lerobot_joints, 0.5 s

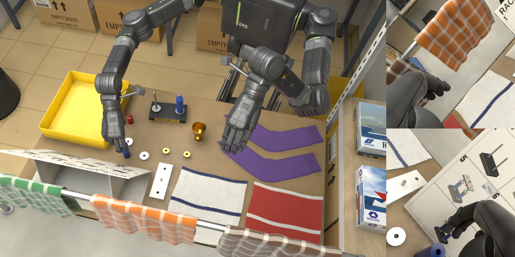R joints 79 31 -69 54 83 -58 -17, 676 -215 111, 0 0 -100, 82 57 0, 43, tips 15 18 124, 24 76 125, 6 76 126, -10 41 66, -22 39 60. L joints 82 18 -34 84 37 -112 32, 584 155 342, 0 0 -100, -100 0 0, 96, tips 15 12 123, 21 -106 124, 4 -106 125, -13 -107 122, -28 -104 102. Torso joints 292. Base. Camera 1099 304 1173, -47 -26 -84, -50 87 1
{"right_j1.pos": 79.2, "right_j2.pos": 30.7, "right_j3.pos": -69.4, "right_j4.pos": 53.7, "right_j5.pos": 83.1, "right_j6.pos": -58.4, "right_j7.pos": -17.2, "right_grip.pos": 45, "right_thumb_x.pos": 14.7, "right_thumb_y.pos": 17.7, "right_thumb_z.pos": 124.5, "right_index_x.pos": 24.2, "right_index_y.pos": 75.9, "right_index_z.pos": 125.5, "right_middle_x.pos": 6.4, "right_middle_y.pos": 76.4, "right_middle_z.pos": 125.7, "right_ring_x.pos": -9.9, "right_ring_y.pos": 40.6, "right_ring_z.pos": 66.4, "right_little_x.pos": -21.5, "right_little_y.pos": 38.6, "right_little_z.pos": 59.8, "left_j1.pos": 81.9, "left_j2.pos": 17.8, "left_j3.pos": -33.5, "left_j4.pos": 84.4, "left_j5.pos": 37.0, "left_j6.pos": -111.6, "left_j7.pos": 31.9, "left_grip.pos": 100, "left_thumb_x.pos": 15.1, "left_thumb_y.pos": 12.0, "left_thumb_z.pos": 123.1, "left_index_x.pos": 21.1, "left_index_y.pos": -105.7, "left_index_z.pos": 124.2, "left_middle_x.pos": 4.0, "left_middle_y.pos": -106.2, "left_middle_z.pos": 125.3, "left_ring_x.pos": -12.5, "left_ring_y.pos": -106.9, "left_ring_z.pos": 121.5, "left_little_x.pos": -28.1, "left_little_y.pos": -104.4, "left_little_z.pos": 102.2, "t1.pos": 292.4, "forward.pos": 0.0, "left.pos": 0.0, "turn_left.pos": 0.0}

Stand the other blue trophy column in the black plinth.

{"right_j1.pos": 78.3, "right_j2.pos": 30.4, "right_j3.pos": -69.4, "right_j4.pos": 53.3, "right_j5.pos": 82.8, "right_j6.pos": -57.5, "right_j7.pos": -17.6, "right_grip.pos": 45, "right_thumb_x.pos": 14.6, "right_thumb_y.pos": 17.8, "right_thumb_z.pos": 124.5, "right_index_x.pos": 24.2, "right_index_y.pos": 75.9, "right_index_z.pos": 125.5, "right_middle_x.pos": 6.3, "right_middle_y.pos": 76.4, "right_middle_z.pos": 125.7, "right_ring_x.pos": -9.9, "right_ring_y.pos": 40.8, "right_ring_z.pos": 65.6, "right_little_x.pos": -21.3, "right_little_y.pos": 38.7, "right_little_z.pos": 59.9, "left_j1.pos": 81.9, "left_j2.pos": 17.8, "left_j3.pos": -33.5, "left_j4.pos": 84.3, "left_j5.pos": 37.0, "left_j6.pos": -111.5, "left_j7.pos": 31.9, "left_grip.pos": 100, "left_thumb_x.pos": 15.1, "left_thumb_y.pos": 12.0, "left_thumb_z.pos": 123.1, "left_index_x.pos": 21.1, "left_index_y.pos": -105.7, "left_index_z.pos": 124.2, "left_middle_x.pos": 4.0, "left_middle_y.pos": -106.2, "left_middle_z.pos": 125.3, "left_ring_x.pos": -12.5, "left_ring_y.pos": -106.9, "left_ring_z.pos": 121.5, "left_little_x.pos": -28.1, "left_little_y.pos": -104.4, "left_little_z.pos": 102.2, "t1.pos": 292.4, "forward.pos": 0.0, "left.pos": 0.0, "turn_left.pos": 0.0}
